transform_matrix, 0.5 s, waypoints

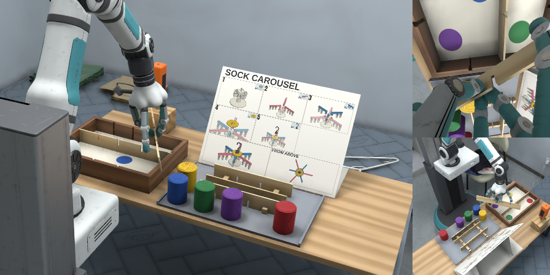R 575 -2 474, 8 -19 -98, 46 -86 20, 3, tips 0 -8 146, 89 -29 145, 7 8 148, -6 8 148, -89 -29 145. Camera -841 -644 1257, 84 29 -46, 35 -93 6
matrix: 0.882 0.464 0.079 0.575 0.470 -0.863 -0.185 -0.002 -0.018 0.200 -0.980 0.474; gripper: 0.003; thumb: 0.000 -0.008 0.146; index: 0.089 -0.029 0.145; middle: 0.007 0.008 0.148; ring: -0.006 0.008 0.148; little: -0.089 -0.029 0.145

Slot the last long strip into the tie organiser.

matrix: 0.502 0.849 0.167 0.570 0.865 -0.489 -0.113 0.070 -0.015 0.201 -0.979 0.467; gripper: 0.000; thumb: 0.000 -0.002 0.143; middle: 0.001 0.002 0.143; ring: -0.001 0.001 0.143
